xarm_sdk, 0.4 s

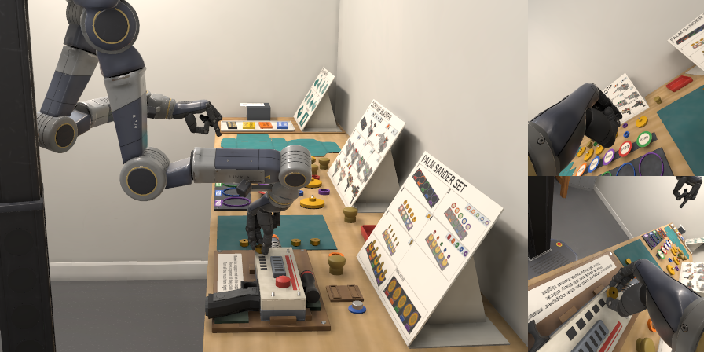R 390 -198 63, 1 0 -100, -18 98 0, 18, tips 16 29 124, 24 63 126, 6 61 125, -10 43 56, -22 42 51. L 409 276 220, 62 -16 -76, -74 20 -64, 0, tips 21 -44 80, 17 -48 124, 6 -44 74, -10 -40 66, -22 -39 59. Base. Camera -38 -1517 614, 30 91 -27, 95 -31 1
right.set_servo_cartesian([389.8, -197.5, 63.0, 179.8, 0.4, -169.8])
right.set_gripper_position(159)
right.move_thumb(16.1, 28.9, 124.4)
right.move_index(23.9, 62.9, 125.7)
right.move_middle(5.9, 60.8, 125.0)
right.move_ring(-10.2, 43.2, 56.0)
right.move_little(-22.0, 41.7, 50.8)
left.set_servo_cartesian([409.4, 276.2, 219.7, -139.9, 0.3, -105.0])
left.set_gripper_position(0)
left.move_thumb(21.3, -44.4, 80.2)
left.move_index(17.2, -47.8, 124.4)
left.move_middle(6.0, -43.7, 74.4)
left.move_ring(-9.8, -40.1, 65.9)
left.move_little(-22.4, -38.6, 59.5)
base.move(0.0, 0.0, 0.0)

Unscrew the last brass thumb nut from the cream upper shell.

right.set_servo_cartesian([389.1, -199.0, 62.3, 180.5, 0.2, -212.7])
right.set_gripper_position(267)
right.move_thumb(15.3, 22.2, 124.3)
right.move_index(23.8, 70.0, 125.5)
right.move_middle(6.0, 68.9, 124.8)
right.move_ring(-10.2, 41.2, 60.0)
right.move_little(-22.0, 39.7, 54.8)
left.set_servo_cartesian([408.0, 276.5, 220.1, -139.9, 0.3, -105.0])
left.move_thumb(20.9, -44.3, 80.8)
left.move_index(17.2, -48.3, 124.6)
left.move_middle(6.2, -43.7, 74.5)
left.move_ring(-9.8, -40.1, 65.8)
left.move_little(-22.4, -38.7, 59.7)
base.move(-0.1, 0.0, 0.0)
